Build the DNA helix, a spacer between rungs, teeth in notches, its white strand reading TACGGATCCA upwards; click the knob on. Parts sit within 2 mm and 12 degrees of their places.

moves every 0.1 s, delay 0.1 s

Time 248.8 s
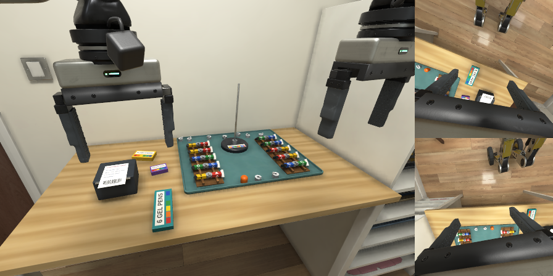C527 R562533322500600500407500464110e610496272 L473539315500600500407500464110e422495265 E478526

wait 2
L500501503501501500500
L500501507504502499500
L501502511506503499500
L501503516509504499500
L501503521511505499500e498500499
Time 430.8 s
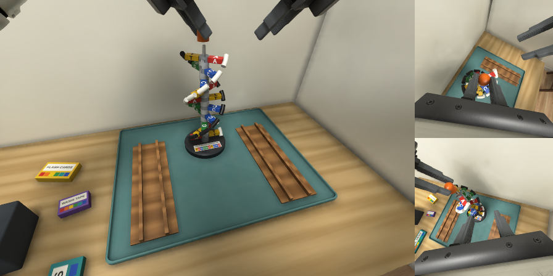C542 R533526359455577545571500571045e609505288 L501528364553579532553500415025e435516293 E488542

L500507500
L500508500
L500509499
L500509500
L500508501
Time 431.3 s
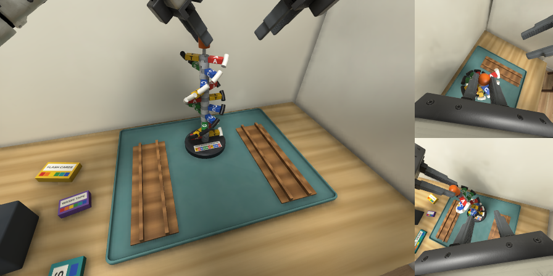C542 R533526359455577545571500571045e609505288 L502532364552579533553500415025e433518293 E488542

L500507500
L500508500
L500511500
L500513500
L500514500
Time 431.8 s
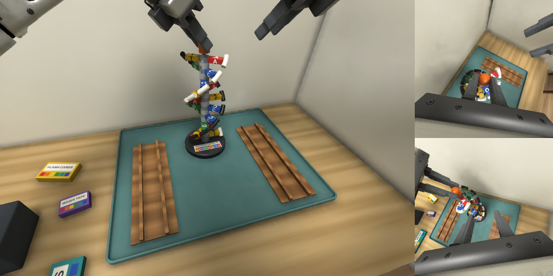C542 R533526359454577545571500571045e609505289 L502534364553577534553501415025e432520294 E488542

L500515500498500502500
hold
hold
L500510501
L500505500
L500502500
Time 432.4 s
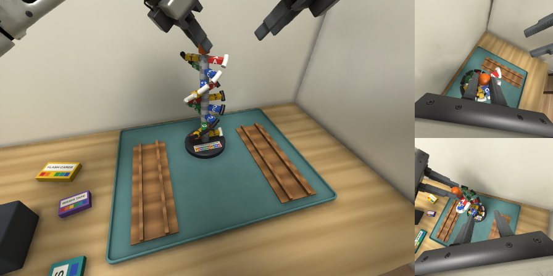C542 R533526359455577545571500571045e609505289 L502534364554577534553500415025e431520294 E488542

L500499500
L500498500
hold
hold
L500498500500500500520
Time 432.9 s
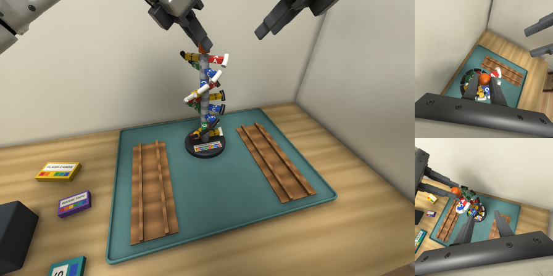C542 R533526359454577545571500571045e609505288 L502534364552579533553500415025e433519293 E488542

hold
hold
hold
L498499499
L496495497
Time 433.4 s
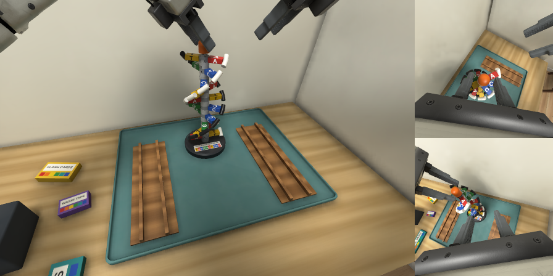C542 R533526359455577545571500571045e609505288 L501533364552579533553500415045e433519293 E488542

L492488494
L487483490
L484482483500500500515
L483484472
L485487463
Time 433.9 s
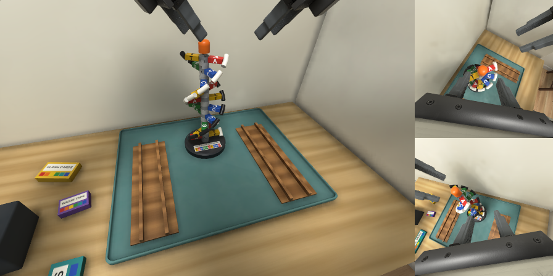C542 R533526359454577545571500571045e609505288 L496526358552579533553500415060e427516291 E488542

L489492457
L493497458
L496499463
L498499473
L499499482
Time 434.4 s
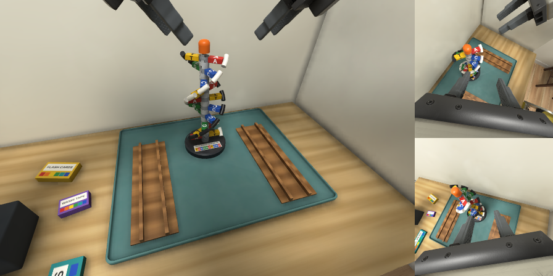C542 R533526359454577545571500571045e609505288 L491522337552578533553501415060e411516285 E488542

L499499490
hold
hold
hold
hold
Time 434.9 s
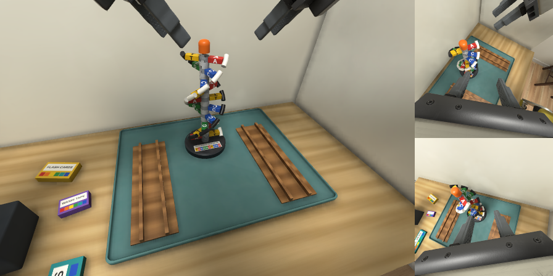C542 R533526359454577545571500571045e609505288 L490522334552579533553500415060e409516283 E488542

hold
hold
hold
hold
hold
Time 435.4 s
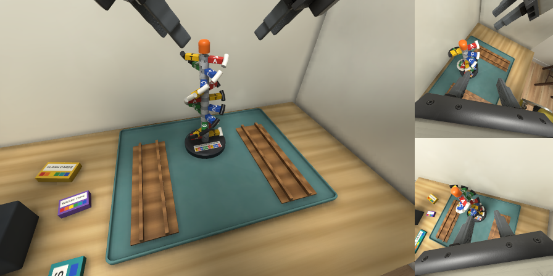C542 R533526359455577545571500571045e609505288 L490522334552579533553500415060e409516283 E488542

done
